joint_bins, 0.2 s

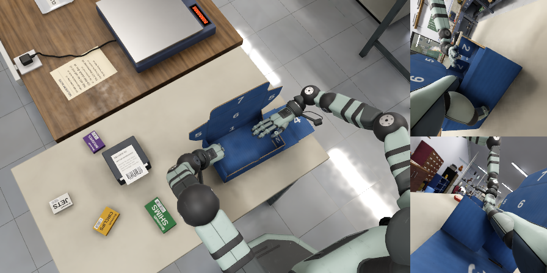R joints 78 32 58 54 -15 -70 -91, 520 -112 14, -26 53 -81, 8 85 53, 24, tips 43 88 61, 22 120 81, 3 129 85, -15 120 83. L joints 117 10 3 90 -35 -14 -86, 538 112 28, 22 -4 -97, -7 100 -5, 13, tips 12 -31 103, 18 -56 105, 4 -57 105, -11 -57 102. Torso joints 744. Base. Camera 211 340 1210, 32 -19 -93, -45 -89 3

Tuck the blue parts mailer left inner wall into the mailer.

128 128 128 128 128 128 128 79 128 128 128 128 128 128 128 128 128 128 129 128 130 128 128 129 128 127 128 0 129 126 127 127 129 127 128 129 128 128 129 128 128 128 128 128
